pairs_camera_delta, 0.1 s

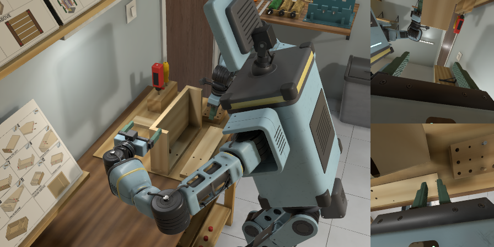R 119 -37 2087, -16 76 63, 38 -54 75, 22. L -142 18 1699, 40 -53 75, -92 -24 32, 99. Base. Camera 1281, 0 -81 -58

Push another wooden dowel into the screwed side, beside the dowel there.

R: position x=+21 y=-28 z=+39 rotation rx=+0.0 ry=+0.2 rz=-0.2 | L: position x=+0 y=+0 z=+0 | base forward=+0 left=+0 turn_left=+0.0
